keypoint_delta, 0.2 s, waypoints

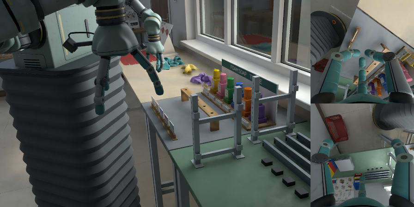R -94 220 625, 0 100 0, 43 0 90, 142, tips 0 -82 147, 71 41 147, -71 41 147. L -32 427 1530, 0 100 0, 27 0 96, 13, tips 0 15 145, 13 -7 144, -12 -7 144. Base. Camera 620, -3 37 93, 100 9 0

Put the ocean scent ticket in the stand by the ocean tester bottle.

R500500500 L483551491499501495502501504t500497499i495503498m505503498 B500500500
